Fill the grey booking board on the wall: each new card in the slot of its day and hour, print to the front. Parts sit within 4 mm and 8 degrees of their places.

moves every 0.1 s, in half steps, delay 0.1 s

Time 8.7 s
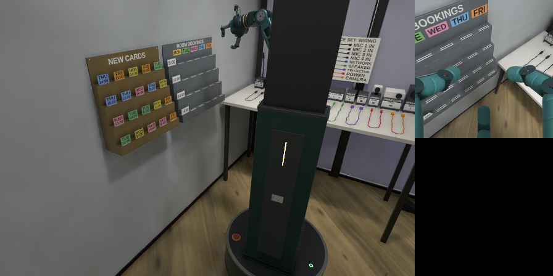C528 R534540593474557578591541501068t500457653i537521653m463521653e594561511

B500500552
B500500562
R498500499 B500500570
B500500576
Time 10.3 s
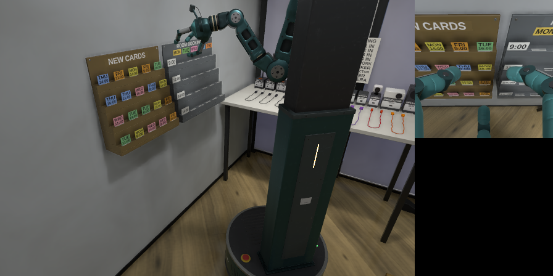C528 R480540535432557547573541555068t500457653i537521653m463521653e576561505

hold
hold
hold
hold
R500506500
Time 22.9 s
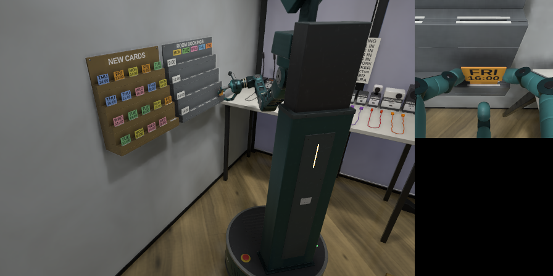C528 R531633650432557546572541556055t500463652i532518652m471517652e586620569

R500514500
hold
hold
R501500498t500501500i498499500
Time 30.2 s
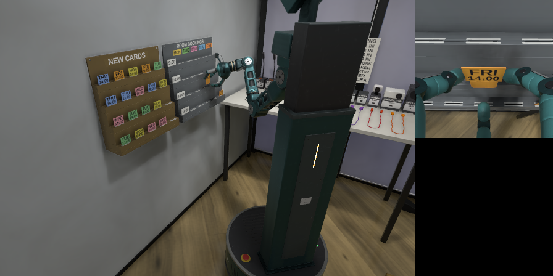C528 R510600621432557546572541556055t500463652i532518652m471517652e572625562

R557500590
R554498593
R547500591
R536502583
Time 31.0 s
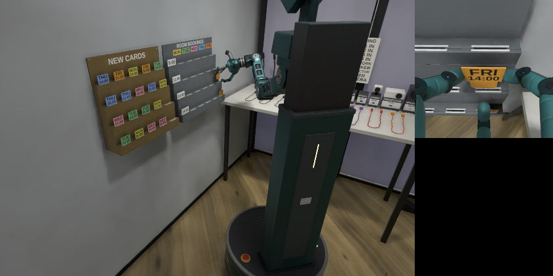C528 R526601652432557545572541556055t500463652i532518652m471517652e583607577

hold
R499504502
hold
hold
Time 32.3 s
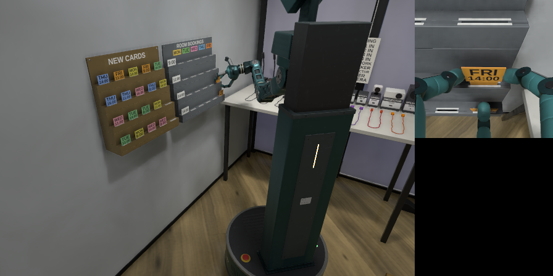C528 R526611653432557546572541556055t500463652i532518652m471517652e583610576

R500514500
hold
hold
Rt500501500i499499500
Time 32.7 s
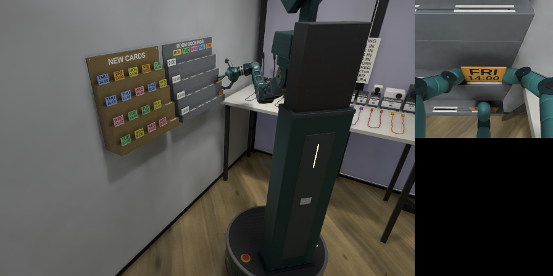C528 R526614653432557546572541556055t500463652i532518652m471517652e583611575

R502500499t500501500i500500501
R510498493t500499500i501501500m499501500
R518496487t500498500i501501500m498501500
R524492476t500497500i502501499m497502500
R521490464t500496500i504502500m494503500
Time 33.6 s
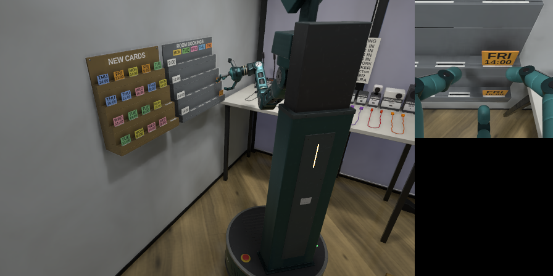C528 R528611642432557546572541556066t500458652i536521652m465520652e585619569

R433482416
R433480416
R433480414
R435480416
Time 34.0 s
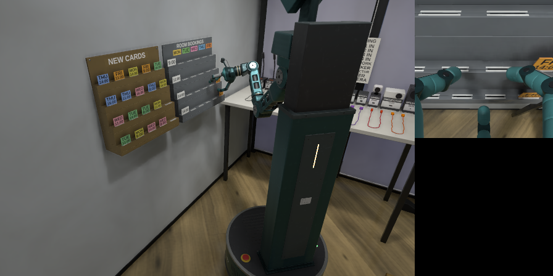C528 R516607625432557546572541556067t500458652i536521652m464521652e577627561

R433480416
R435482416
R435482416
R435482415
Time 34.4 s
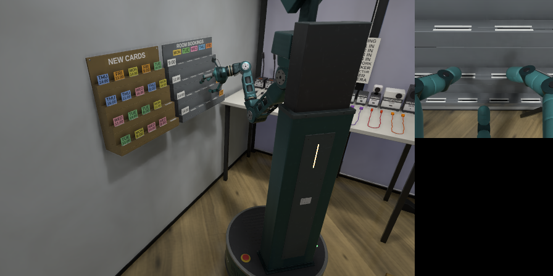C528 R502603607432557546572541556067t500458652i536521652m464521652e569631555

R433480414
R433480416
R433480416
R435480416
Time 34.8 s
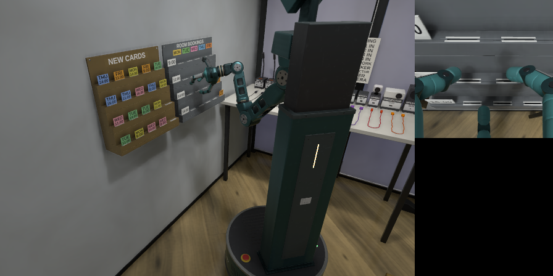C528 R489600590432557546572541556067t500458652i536521652m464521652e558632548

R435480415
R435480416
R435480416
R435480416
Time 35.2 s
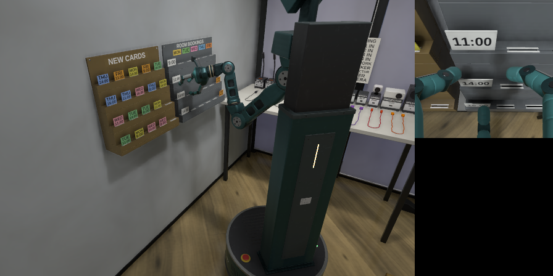C528 R476595572432557546572541556067t500458652i536521652m464521652e547631539

R437480423
R440482435
R444490457
R450496477
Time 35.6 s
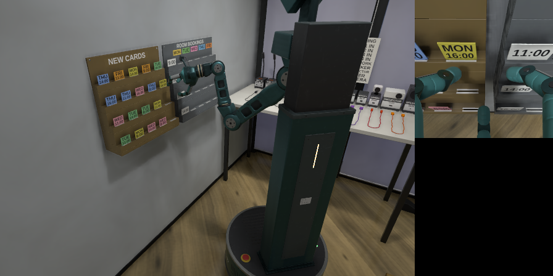C528 R463592556432557546572541556067t500458652i536521652m464521652e536627529

R461504497
R468504509
R477506514
R484504512
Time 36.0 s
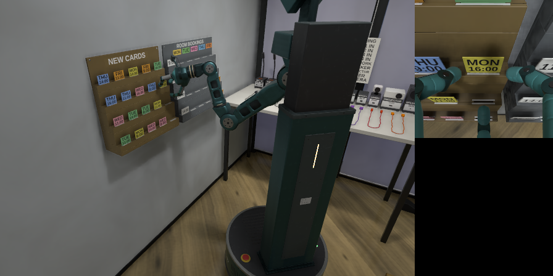C528 R454592554432557546572541556067t500458652i536521652m464521652e532625526

R492502506
R497500503
hold
hold
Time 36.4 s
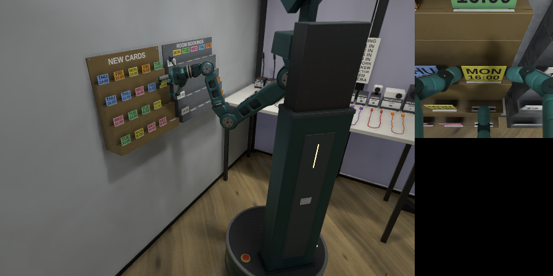C528 R451592556432557546572541556067t500458652i536521652m464521652e532625527

hold
Rt500505500i496498500m504498500
hold
Ri496498500
Rt500504500i496498500m503498500
Rt500502500
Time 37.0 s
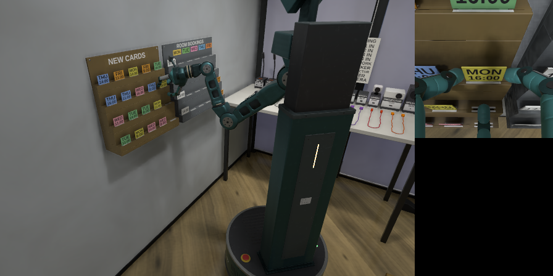C528 R451592556432557546572541556059t500462652i533519652m467519652e532625527

hold
R500496500t500503499i497498499m502499500
R500488500
R500476500
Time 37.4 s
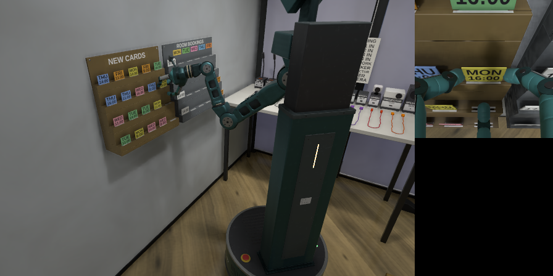C528 R452592556432557546572541556056t500464652i532519652m470518652e532625527

R500464500t500502500
R501456498
R503450497
R511454497
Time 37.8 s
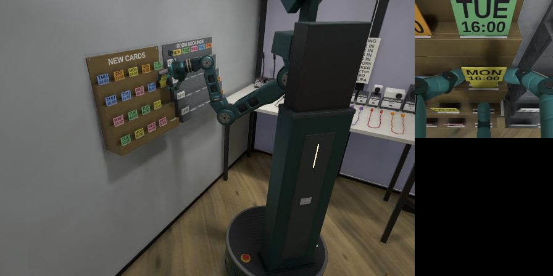C528 R452584556432557546572541556055t500463653i532518652m470517652e528620529

R525468501
R539498509
R554530522
R561554532
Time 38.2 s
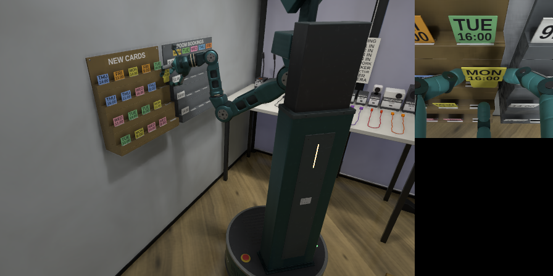C528 R457580557432557546572541556055t500463653i532518652m470517652e526617531

R562564539
R557568540
R553568538
R551568538
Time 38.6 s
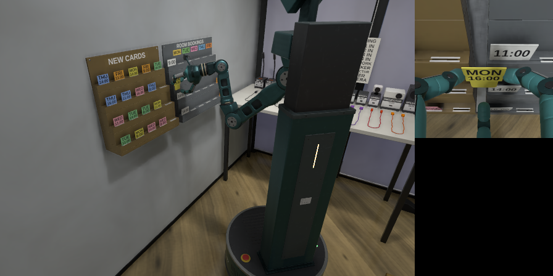C528 R470593564432557546572541556055t500463653i532518652m470517652e539628534

R550568542
R551568546
R551570552
R545568555
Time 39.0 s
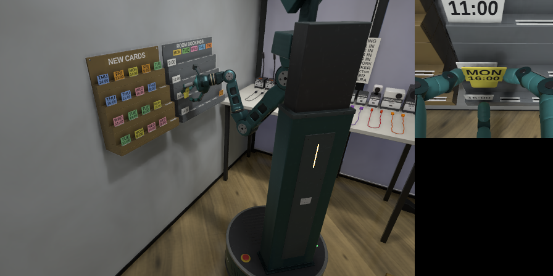C528 R480607573432557546572541556055t500463653i532518652m470517652e554638534

R534564554
R523554544
R511544532
R505530520
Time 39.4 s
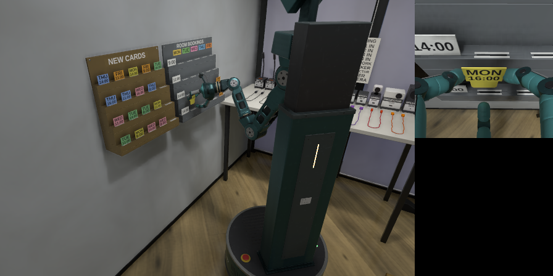C528 R486620584432557546572541556055t500463653i532518652m470517652e565643533

R501518511
R501508504
hold
hold
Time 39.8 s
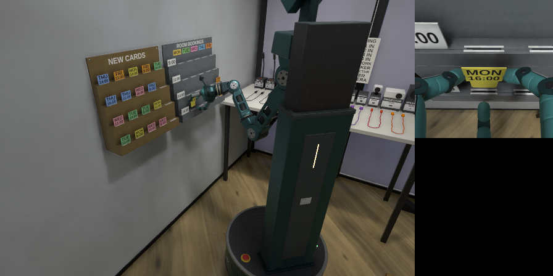C528 R487623586432557546572541556055t500463653i532518652m470517652e567644532

hold
R501514498
R501528498
R501532498
R501526498
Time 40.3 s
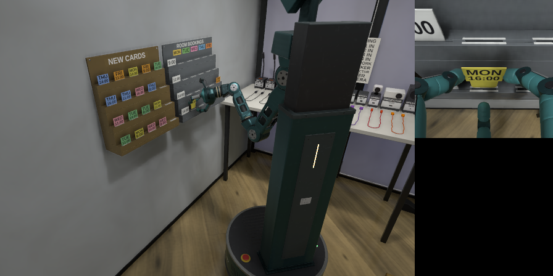C528 R487627585432557546572541556055t500463653i532518652m470517652e568645530

R500526500
R500528500
R500526500
R502524499
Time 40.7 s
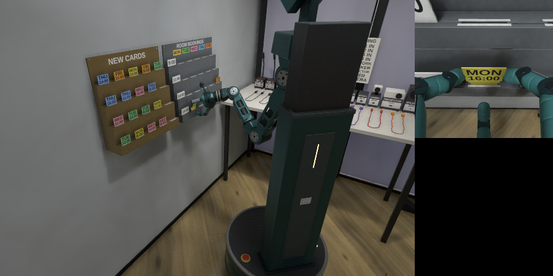C528 R487632585432557546572541556055t500463653i532518652m470517652e570646527

R502514501
hold
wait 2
R504500501t500501500i499499500
R508500500t500499500i499500500
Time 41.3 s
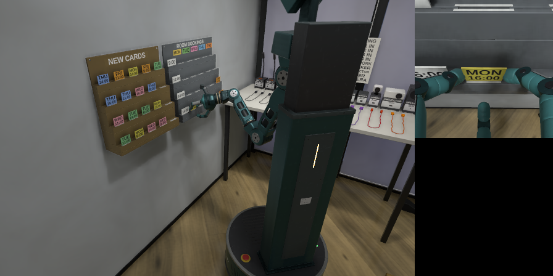C528 R487635585432557546572541556055t500463653i532518652m470517652e572647526

R516496494i501501500m499501500
R522492488t500499500i502501500m498501500
R528490477t500498500i503502500m497502500
R523492465t500495500i504502500m494503500
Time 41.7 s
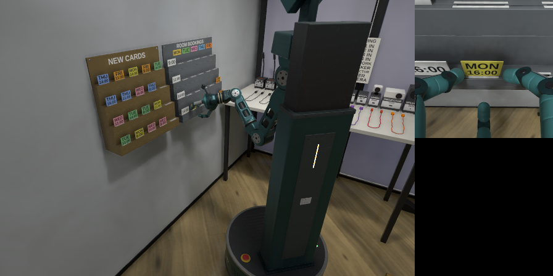C528 R490634584432557546572541556057t500462653i533519652m470518652e573648525

R505496447
R482500432
R460502422
R446500420m499501501
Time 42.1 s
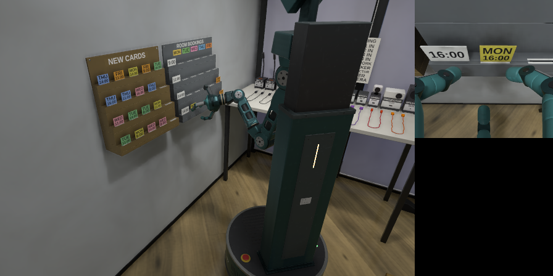C528 R491633574432557546572541556067t500458653i536521652m464521652e576650519

R441500418
R441500418
R441502416
R441502418
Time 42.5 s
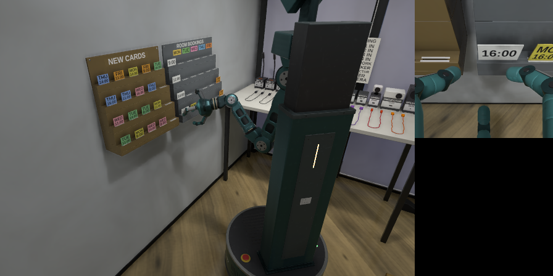C528 R480633558432557546572541556068t500457653i536521652m463521653e573650513

R441500418
R441498418
R441498424
R442496435
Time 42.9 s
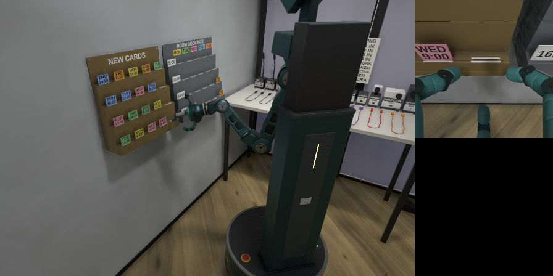C528 R468633540432557546572541556068t500457653i536521652m463521653e568650508

R446500455
R453502476
R461506497
R468506509
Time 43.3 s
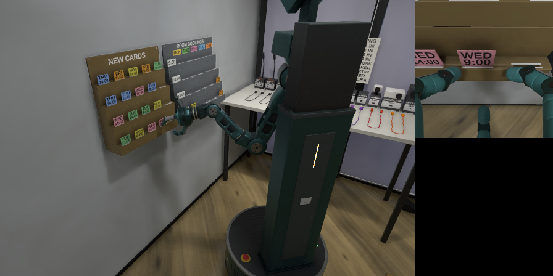C528 R457634530432557546572541556068t500457653i536521652m463521653e561648506

R475506514
R484502512
R492502506
R497500503
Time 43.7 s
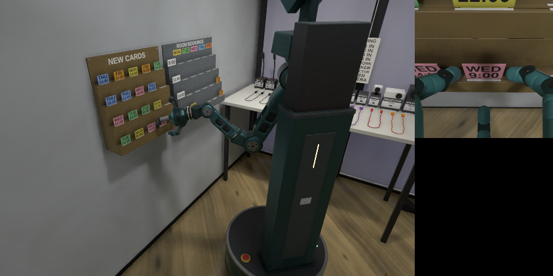C528 R451635532432557546572541556068t500457653i536521652m463521653e557646507

hold
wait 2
Rt500506500i496498500m505497500
hold
Ri496498500
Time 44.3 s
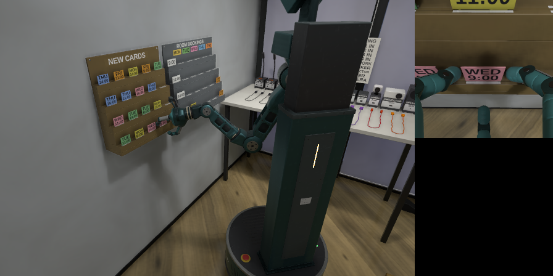C528 R451635533432557546572541556067t500458653i536521652m464521653e557646507

Rt500501500i499500500m501499500
Rt500503499i497498499m503498499
hold
R500496500m503498499
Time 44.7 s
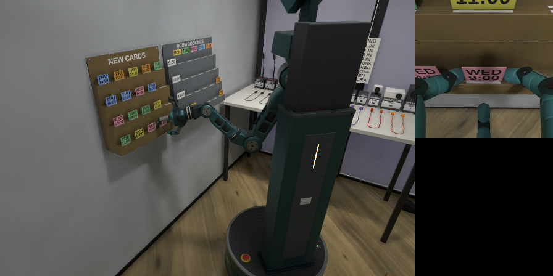C528 R451635533432557546572541556058t500463653i533519652m468519653e557646507

R500490500
R500476500
R500464500
R501454498
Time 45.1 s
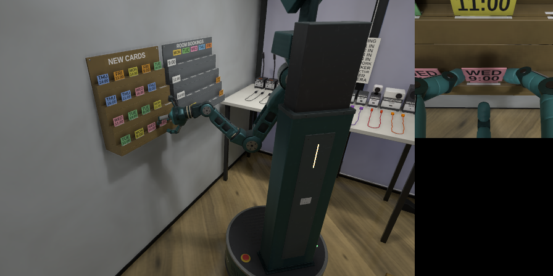C528 R451632533432557546572541556055t500464652i532519652m471517652e556645507

R502450499
R510452501
R519456508
R529460521
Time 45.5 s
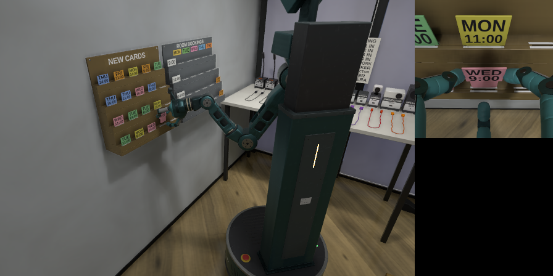C528 R452623532432557546572541556055t500464652i532519652m471517652e551643508

R540456541
R547450560
R548446572
R544444579
